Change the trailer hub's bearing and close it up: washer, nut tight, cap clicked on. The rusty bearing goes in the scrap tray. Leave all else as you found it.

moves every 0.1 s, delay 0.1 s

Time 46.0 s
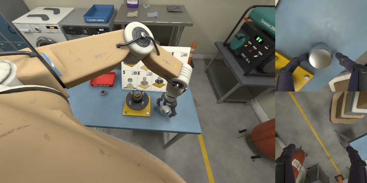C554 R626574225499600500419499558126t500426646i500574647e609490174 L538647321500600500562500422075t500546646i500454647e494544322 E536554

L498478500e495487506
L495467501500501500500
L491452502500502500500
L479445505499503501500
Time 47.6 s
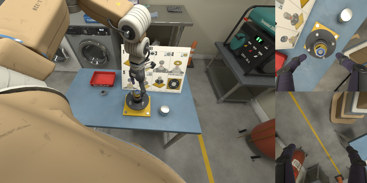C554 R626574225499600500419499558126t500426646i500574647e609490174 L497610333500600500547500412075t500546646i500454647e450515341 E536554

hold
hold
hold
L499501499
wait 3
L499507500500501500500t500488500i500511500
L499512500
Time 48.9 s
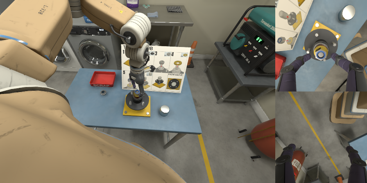C554 R626574225499600500419499558126t500426646i500574647e609490174 L497615333500600500545500411049t500532646i500467647e451519342 E536554

Lt500505501
Li500488503
Li500495501
Li500499500
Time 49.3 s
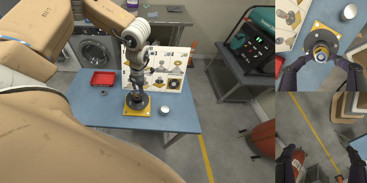C554 R626574225499600500419499558126t500426646i500574647e609490174 L497617333500600500545500411045t500531646i500470647e452521343 E536554

Lt500494500i500507500
L500502499t500488500i500512500
Lt500488500i500512500
Lt500497499i500506498
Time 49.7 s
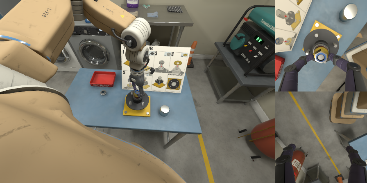C554 R626574225499600500419499558126t500426646i500574647e609490174 L497618333500600500545500411031t500524646i500476647e452521343 E536554

Lt500490497i500518494
Lt500481492i500531486
Lt500475488i500537480
L499500499500496500500i500536481e501496499
L499500499500489500500t500475488i500537480
L499500499500471500500t500476489
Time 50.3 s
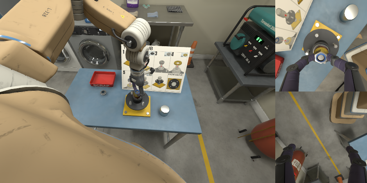C554 R626574225499600500419499558126t500426646i500574647e609490174 L497618333500600500549500413023t500520645i500480646e452520342 E536554

L499500499500453499500
L499500499500443499500
L499500499500440500500
L499500499500442500500
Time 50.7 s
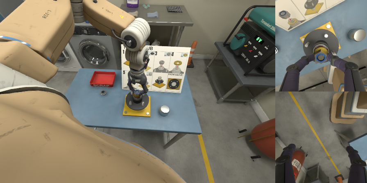C554 R626574225499600500419499558126t500426646i500574647e609490174 L497618333500600500592500462023t500520645i500480646e451522343 E536554

L499499499500441500500e498502501
L499499499500441500500
L499500499500445500500
L499500499500466500500
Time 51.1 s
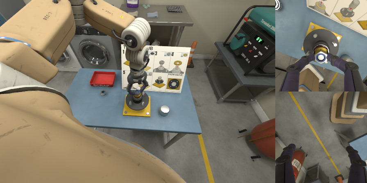C554 R626574225499600500419499558126t500426646i500574647e609490174 L497618333500600500590500545023t500520645i500480646e450524343 E536554

hold
L500500499500498500500
hold
L499499498t500481492i500529487
L497499497t500493498i500511497
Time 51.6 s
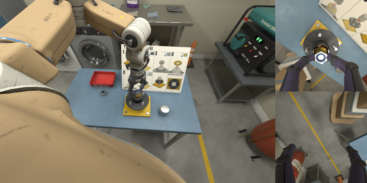C554 R626574225499600500419499558126t500426646i500574647e609490174 L497618333500600500578500562023t500520645i500480646e450526344 E536554

L493499496t500501500i500499500
L485499497t500502500i500497500
L477500500t500502499i500493500
L474501498t500504499i500488501
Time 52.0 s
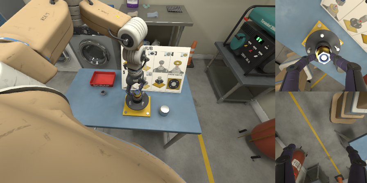C554 R626574224499600500419499558126t500426646i500574647e609490174 L493617333501600500578499562035t500530647i500479646e447525344 E536554

L475501492t500502498
L482501484
L491501479t500496499
L503501476t500495500
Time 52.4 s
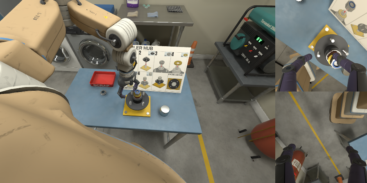C554 R626574224499600500419499558126t500426646i500574647e609490174 L485617330500600501577500563051t500537645i500469647e440526344 E536554

L513500477t500497500e521495499
L520500487t500502501
L522501497t500504501
L519501508t500506502
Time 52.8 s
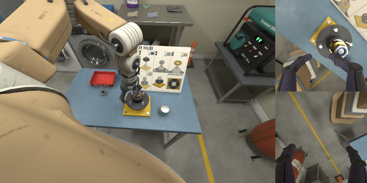C554 R627574225500600500419499558126t500426646i500574647e609490174 L490617323500600500578500563043t500528645i500468647e447524344 E536554

L513501516t500507502
L504501520t500508502
L496501521t500507501
L487501517
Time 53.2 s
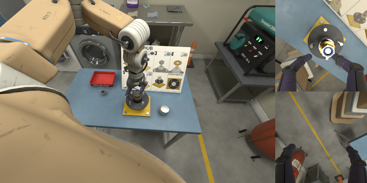C554 R627574225499600500419499558126t500426646i500574647e609490174 L495617329500600500578500562051t500536647i500468647e450524344 E536554

L482501511t500500499
L480501502t500498500
L480501495t500496500
L483501486t500494499
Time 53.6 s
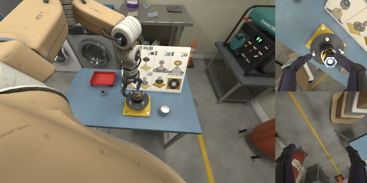C554 R626574225499600500419499558126t500426646i500574647e609490174 L488617332500600500578500562055t500540647i500468647e443525344 E536554

L490501479t500492499
L502501476t500491499
L514500476t500494499
L521500486
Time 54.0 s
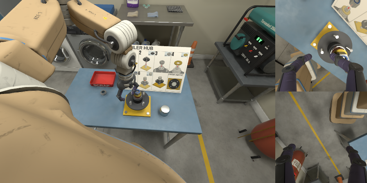C554 R627573225500600500419500558126t500426646i500574647e609490174 L486617325500600500578500563044t500529645i500468647e442525344 E536554

L523501497t500503501
L519501508t500505501
L513501515t500507502
L505501520t500509502e498497500
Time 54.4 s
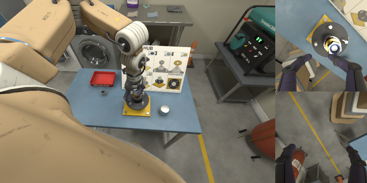C554 R627574225499600500419499558126t500426646i500574647e609490174 L494616325500600500578500562041t500526645i500468647e450525344 E536554

L496501522t500509502
L487501518t500504500
L481501511
L479500502
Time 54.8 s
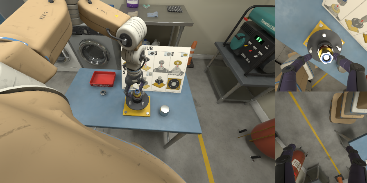C554 R626574225499600500419499558126t500426646i500574647e609490174 L492617332500600500578500562053t500538647i500468647e447524344 E536554

L480500494t500497500
L484501486t500495500
L491501479t500492499
L502501476t500491499
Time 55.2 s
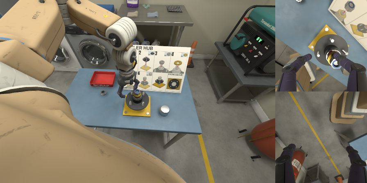C554 R626574224499600500419499558126t500426646i500574647e609490174 L485616330500600501578500563054t500539647i500468647e440525344 E536554

L514500476t500495499
L521500487
L523501497t500503501
L519501507t500505501
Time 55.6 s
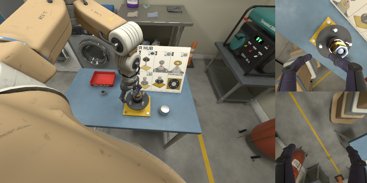C554 R627574225499600500419499558126t500426646i500574647e609490174 L490616323500600500578500562041t500526645i500468647e446524344 E536554

L514501515t500508502
L506501520t500510502
L497501522t500510502e493496500
L487501518t500505500
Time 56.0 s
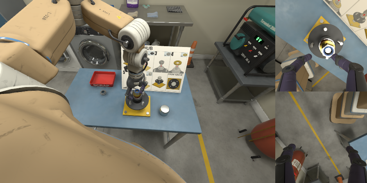C554 R627574225499600500419499558126t500426646i500574647e609490174 L495616329500600500579500562050t500535647i500468647e450525344 E536554

L482501512
L480501502t500498500
L480500494t500497500
L484500486t500495500
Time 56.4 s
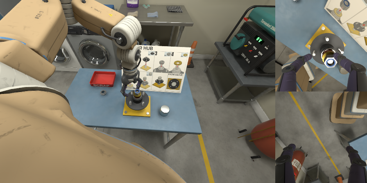C554 R626574225499600500419499558126t500426646i500574647e609490174 L488616332500600500578500562055t500540647i500468647e443524344 E536554

L491501479t500492499
L502501475t500491499
L514500476t500494499
L521500487
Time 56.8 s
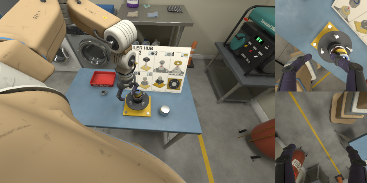C554 R627574225500600500419500558126t500426646i500574647e609490174 L486616325500600500578500563044t500529645i500468647e442524344 E536554

L523501497t500503500
L520501507t500505501
L514501515t500507502
L505501520t500509502
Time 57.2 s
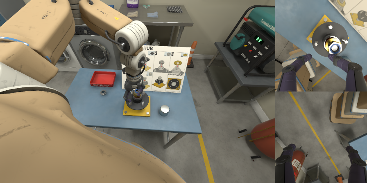C554 R627574225499600500419499558126t500426646i500574647e609490175 L494616325500600500578500562042t500527645i500468647e450524344 E536554

L497501521t500509501
L494501514t500504500
hold
Lt500498500
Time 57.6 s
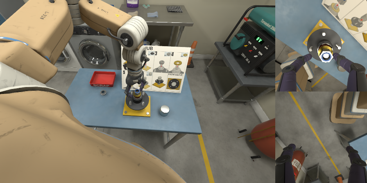C554 R627574225500600500419499558126t500426646i500574647e609490174 L494616331500600500578500562053t500538646i500468647e448524344 E536554

Lt500497500
L498501500t500496500
L492501503
L485500505t500495500
L480500501t500495499
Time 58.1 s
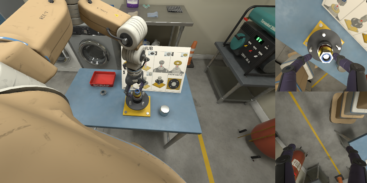C554 R626574225499600500419499558126t500426646i500574647e609490174 L493616332500600500578500562052t500537647i500468647e446524344 E536554

L480500494t500494499
L484501486t500493499e492497499
L491501479t500492499
L502500476
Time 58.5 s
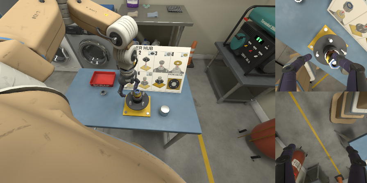C554 R626574224499600500419499558126t500426646i500574647e609490174 L486616330500600501578500563050t500535646i500468647e440524344 E536554

L513500479
L520501487
L522501497t500503500
L518500508t500505501
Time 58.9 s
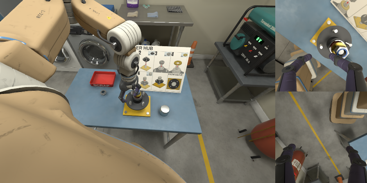C554 R627574225499600500419499558126t500426646i500574647e609490174 L489616323500600500578500562042t500527645i500468647e447523344 E536554

L513501515t500507501
L504501520t500508502
L497501521t500506501
L499501517t500502500
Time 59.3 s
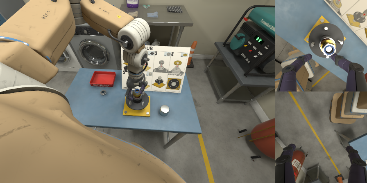C554 R627574225499600500419499558126t500426646i500574647e609490174 L495616328500600500579500562049t500534646i500468647e450524344 E536554

L506501511
Lt500498500
L502501501t500497500
hold
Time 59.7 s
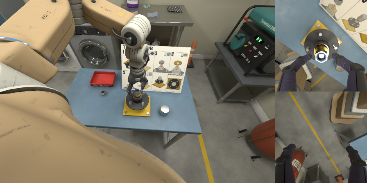C554 R626574225499600500419499558126t500426646i500574647e609490174 L497616333500600500578500562050t500535646i500468647e450524343 E536554

hold
L499502500500502500500t500494500i500506500
L499502500500504500500t500488500i500512500
L499502499t500487500i500512500
Lt500495499i500507499
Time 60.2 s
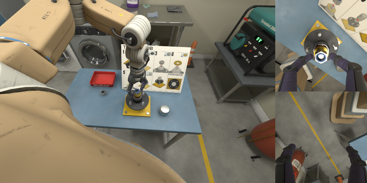C554 R626574225499600500419499558126t500426646i500574647e609490174 L497616333500600500580500560037t500527646i500473647e450524343 E536554

Lt500488495i500518493
L500501499500497500500t500479490i500531485
L500501500500478500500t500473488i500537480
L499500500500458500500t500475489e500501500
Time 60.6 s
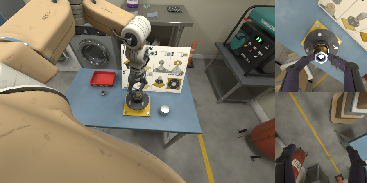C554 R626574225499600500419499558126t500426646i500574647e609490174 L497616333500600500579500561024t500521645i500480646e450524344 E536554

L499500499501448499500e500494499
L499499499501445499500
L499500499500446500500
L499500499499446500500e500502500
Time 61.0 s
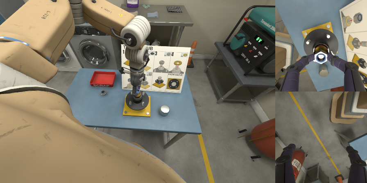C554 R626574225499600500419499558126t500426646i500574647e609490174 L497616333500600501522499597023t500520645i500480646e450524343 E536554

L499500500500446500500e502496499
L499500499500446500500e501494499
L500500499500445500500
L499500499500445500500
